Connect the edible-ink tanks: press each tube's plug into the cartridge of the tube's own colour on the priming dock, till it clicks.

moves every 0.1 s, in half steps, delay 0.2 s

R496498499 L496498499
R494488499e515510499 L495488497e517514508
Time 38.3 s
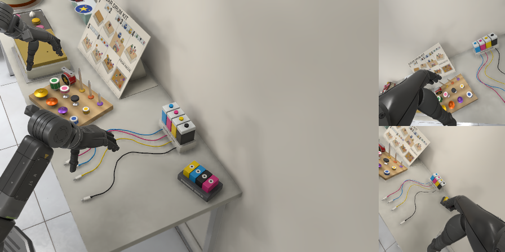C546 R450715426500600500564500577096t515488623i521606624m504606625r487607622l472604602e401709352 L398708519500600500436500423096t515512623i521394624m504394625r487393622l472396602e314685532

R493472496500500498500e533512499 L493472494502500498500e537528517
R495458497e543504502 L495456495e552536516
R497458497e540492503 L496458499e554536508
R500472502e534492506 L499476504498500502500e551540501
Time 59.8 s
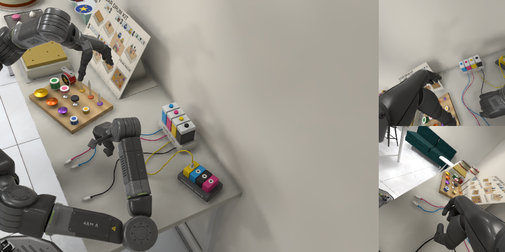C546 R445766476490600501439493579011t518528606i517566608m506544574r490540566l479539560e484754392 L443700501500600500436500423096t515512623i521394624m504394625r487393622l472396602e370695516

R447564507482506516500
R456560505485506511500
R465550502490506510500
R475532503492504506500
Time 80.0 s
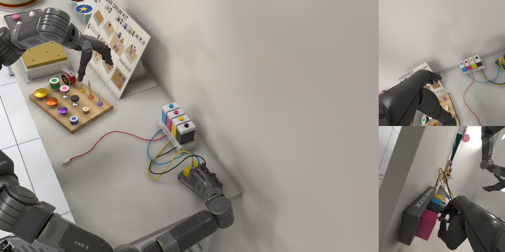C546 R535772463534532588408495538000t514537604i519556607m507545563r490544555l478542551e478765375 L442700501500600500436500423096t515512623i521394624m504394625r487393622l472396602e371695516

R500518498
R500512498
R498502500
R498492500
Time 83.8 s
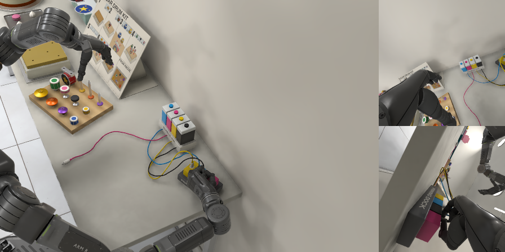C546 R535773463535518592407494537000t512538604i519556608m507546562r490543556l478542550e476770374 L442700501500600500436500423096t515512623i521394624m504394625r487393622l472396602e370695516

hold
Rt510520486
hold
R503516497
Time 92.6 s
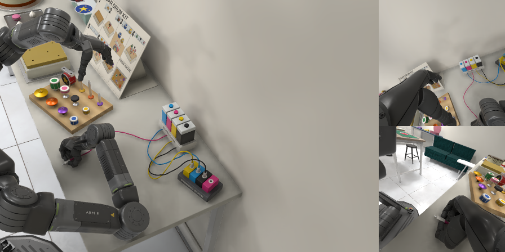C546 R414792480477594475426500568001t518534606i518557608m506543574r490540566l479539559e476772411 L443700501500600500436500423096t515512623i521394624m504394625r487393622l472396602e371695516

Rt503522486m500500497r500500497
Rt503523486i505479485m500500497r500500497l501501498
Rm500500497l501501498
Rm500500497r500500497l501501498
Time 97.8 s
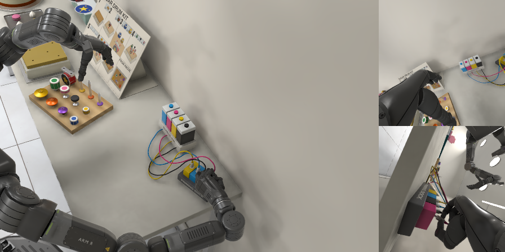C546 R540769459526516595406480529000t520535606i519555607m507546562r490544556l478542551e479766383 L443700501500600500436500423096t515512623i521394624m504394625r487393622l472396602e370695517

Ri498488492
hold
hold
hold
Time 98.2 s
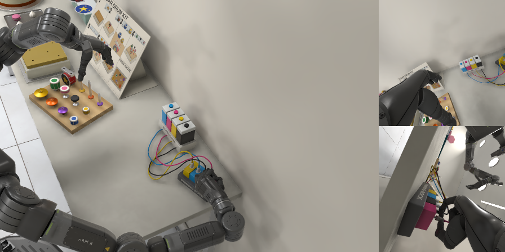C546 R540769459526515595406479529000t519535606i524555608m507546562r490544556l478542551e479766383 L443700501500600500436500423096t515512623i521394624m504394625r487393622l472396602e370695517

Ri500489493
R498496498499500494500
R501498496498500489500
R501498496
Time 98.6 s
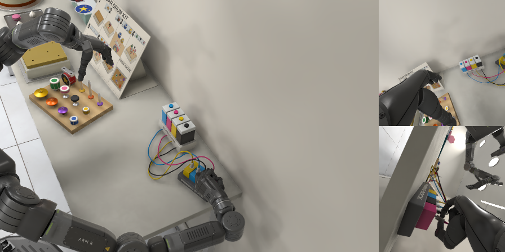C546 R540769459526515595406479529000t520535606i521555608m507546562r490544556l478542551e479766383 L443700501500600500436500423096t515512623i521394624m504394625r487393622l472396602e370695517

R498500498499500496500
R498502500
hold
R496500499
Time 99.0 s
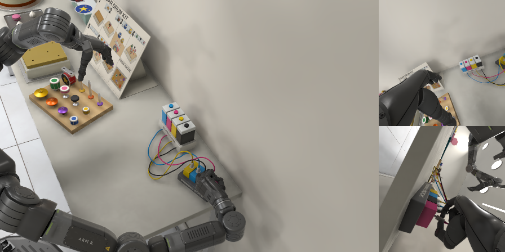C546 R541769458527514595406484529000t520535606i520555608m507546562r490544556l478542551e480766383 L443700501500600500436500423096t515512623i521394624m504394625r487393622l472396602e370695517

R496500499
hold
R496500499
R496502499
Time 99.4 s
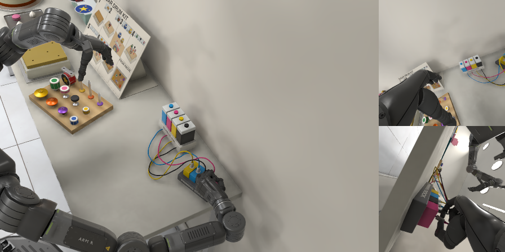C546 R541770458527514595405485529000t520535606i520555608m507546562r490544556l478542551e480766383 L443700501500600500436500423096t515512623i521394624m504394625r487393622l472396602e370695517

Rt502512494i501488492
R496506499t503514492i502486490
R494506499t503517490i502484488
R494506501t503519488i504483487
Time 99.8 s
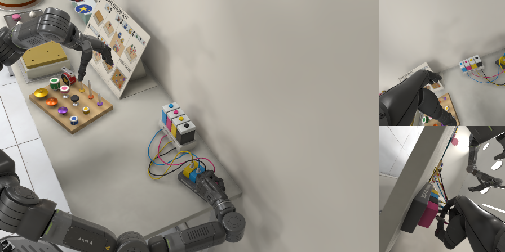C546 R541770458527514595405485529000t520536606i520555608m507546562r490544556l478542551e480766384 L443700501500600500436500423096t515512623i521394624m504394625r487393622l472396602e370695517

Rt504521487i505481486
Rt504523485i505479483
hold
hold
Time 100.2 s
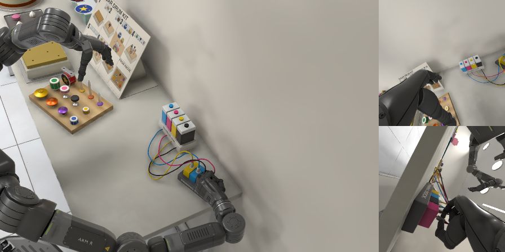C546 R541770458527514595406485529000t519536606i519555608m507546562r490544556l478542551e480766383 L443700501500600500436500423096t515512623i521394624m504394625r487393622l472396602e370695516

R496500501495500495500
R495494503492500492500
R496494501488500489500
R496494501490498488500e504484493
R496496499494498490500t503521487i505480485
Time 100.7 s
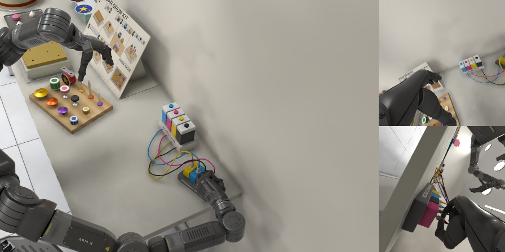C546 R541770458527516595405488529000t520536606i519555608m507546562r490544556l478542551e480766383 L443700501500600500436500423096t515512623i521394624m504394625r487393622l472396602e370695517

R498498500497500495500t502517490i504484488m500500499r500500499l500500499
R498502500t502513493i503487491m500500498r500501498
R496506499t501510495i502490493m500500499r500500499
Rt501511495i502489493l501500500
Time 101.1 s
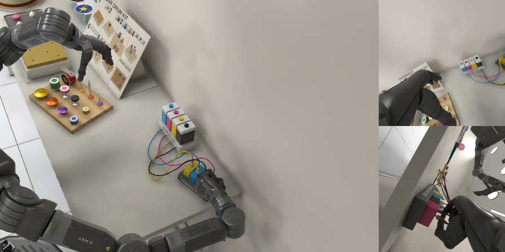C546 R541770458528519594404495529000t520536606i519555608m507546562r490544556l478542551e480764381 L443700501500600500436500423096t515512623i521394624m504394625r487393622l472396602e370695517

R496506501t502514493i503486491m500500501
Rt502516491i502483488r500500501l501500501
Rt503519489i502481485
Rt504521486i504480484m500500501
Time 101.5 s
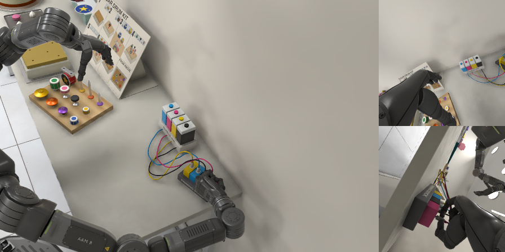C546 R540770458528519594404495529000t519536606i522556608m507546561r490544555l478542550e480764381 L443700501500600500436500423096t515512623i521394624m504394625r487393622l472396602e370695516

Rt504523485i505479483
hold
R496504501
R496510501
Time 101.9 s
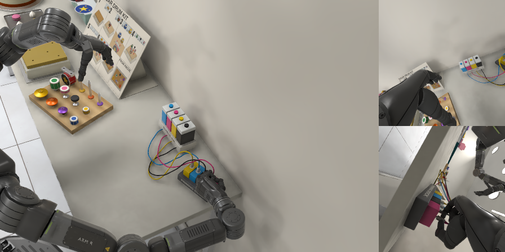C546 R541771458528519594405495529000t519536606i519555608m507546562r490544556l478542551e480764381 L443700501500600500436500423096t515512623i521394624m504394625r487393622l472396602e370695516

R496516501
R498524500
R498524500
R498522502
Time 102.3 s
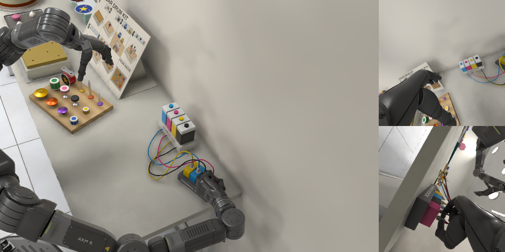C546 R541771458528519594405496529000t519536606i519555608m507546563r490544556l478542551e480764381 L443700501500600500436500423096t515512623i521394624m504394625r487393622l472396602e370695517

hold
hold
R496506501
R494498501
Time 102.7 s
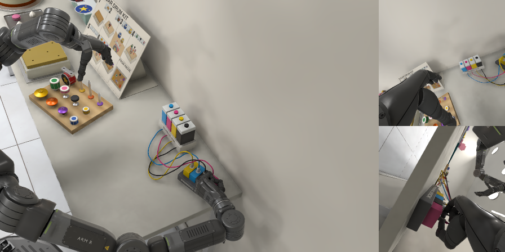C546 R541773458528518594404496529000t518537606i519556608m507546563r490544556l478542551e480764382 L443700501500600500436500423096t515512623i521394624m504394625r487393622l472396602e371695516

R494494501
R494490501
hold
hold
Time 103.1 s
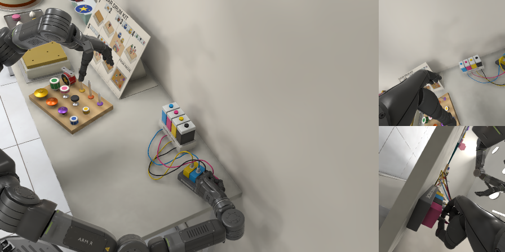C546 R541772458528520594405495529000t519536606i519555608m507546563r490544556l478542551e480764381 L443701501500600500436500423096t515512623i521394624m504394625r487393622l472396602e371695516

R494492501
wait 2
R494494501t502512493i503488492
R494496501t499500500i500499500
Rt500499500i500501500
R494496499t500499500i500502500
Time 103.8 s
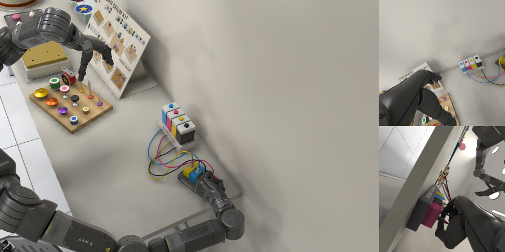C546 R541772458528519594405496529000t519536606i519555608m507546563r490544556l478542551e480765381 L443700501500600500436500423096t515512623i521394624m504394625r487393622l472396602e370695517

R492492490t500498500i500502500
R489490475t500497501i500503500
R485484458t499492501i499509500m500499504r500498503l500498503
R482478445t499498500i499504500m500499506r500499503l500499503
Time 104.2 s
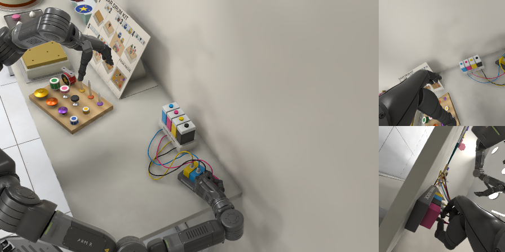C546 R540771457528519594404495529003t519533606i519558608m507546563r490544556l478542551e479765380 L443700501500600500436500423096t515512623i521394624m504394625r487393622l472396602e370695517

R478472436t499495500i499507500r500498506l500499503
R475468429t499492499i499509499m500500506r500499503l501499506e481502449
R474462424t497487501i498515499m500500505r500497504e479508454
R474460423t498488501i498513501m500499505r500499505e479506456
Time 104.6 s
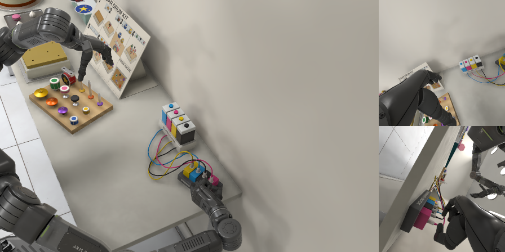C546 R537768446528519594405495530012t518528607i517565608m507544568r490542560l478541554e477765370 L443700501500600500436500423096t515512623i521394624m504394625r487393622l472396602e370695517

R476464433r500499503
R481470449r500500502l500499501
R488480471r500500501
hold
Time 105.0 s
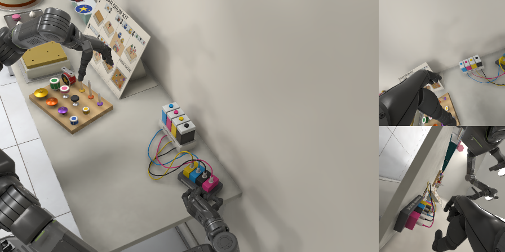C546 R532761432528519594405495530032t516514608i516579609m507543574r490540565l479540559e472765360 L443700501500600500436500423096t515512623i521394624m504394625r487393622l472396602e370695517

hold
hold
hold
hold
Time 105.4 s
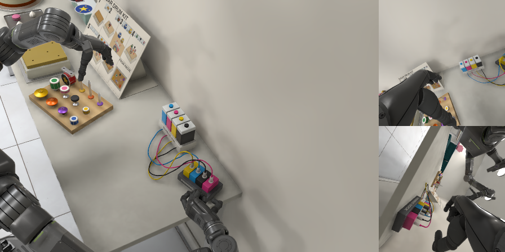C546 R532759429528519594405495529033t516514608i515580609m507543574r490540566l478539559e471764358 L443700501500600500436500423096t515512623i521394624m504394625r487393622l472396602e370695517

hold
hold
hold
hold
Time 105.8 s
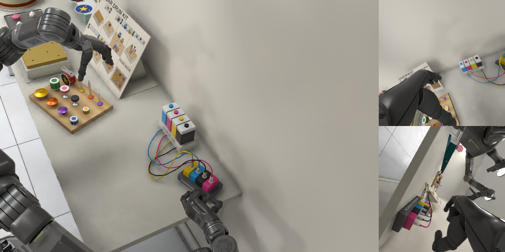C546 R532759429528519594405495529033t516514608i515580609m507543574r490540566l478539559e471764358 L443700501500600500436500423096t515512623i521394624m504394625r487393622l472396602e370695517

hold
hold
hold
hold
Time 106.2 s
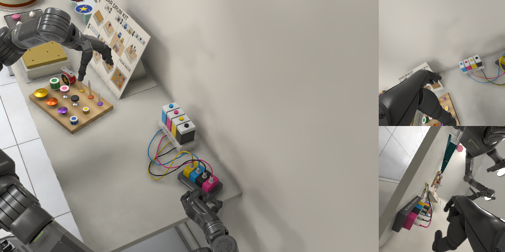C546 R532760429528519594405495529033t516514608i515580609m507543574r490540566l478539559e471764358 L443700501500600500436500423096t515512623i521394624m504394625r487393622l472396602e370695517

done
